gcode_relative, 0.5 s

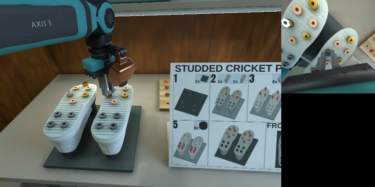R 429 -254 164, 0 -1 -100, 58 -81 0, 17. Base. Camera -83 -265 478, 82 -15 -55, -21 -98 -5

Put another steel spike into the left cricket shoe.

G91 G1 X-0.1 Y-0.2 Z-0.2 A0.3 B0.2 C-42.0 S11.4
